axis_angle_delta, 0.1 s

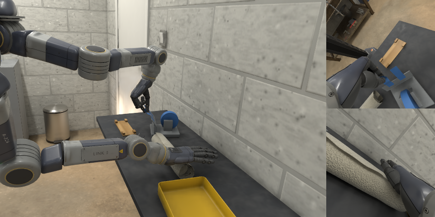R 630 -70 -4, 47 1 -88, 88 1 47, 30, tips 55 104 74, 27 143 97, 4 153 102, -18 145 97, -39 121 88. L 562 248 120, 33 -8 -94, 91 -24 34, 0, tips 15 -40 125, 16 -53 126, 6 -44 68, -10 -40 61, -21 -40 55. Base. Camera 257 -754 483, 34 88 -32, 94 -34 5

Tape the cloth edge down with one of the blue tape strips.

right position: 0.1 -0.1 -0.3; rotation: -0.94 -0.06 -0.33 0.4; gripper: 2.9; thumb: -0.2 0.1 0.0; index: 0.0 0.0 0.0; middle: 0.0 0.0 0.0; ring: 0.0 0.0 0.0; little: -0.1 0.2 -0.3
left position: 0.0 0.0 0.0; gripper: 0.0; thumb: 0.0 -0.8 -0.3; index: 0.2 1.0 -0.3; middle: 0.0 0.0 -0.2; ring: 0.0 -0.1 -0.1; little: 0.0 0.0 0.0
base: 0.0 0.0 0.0
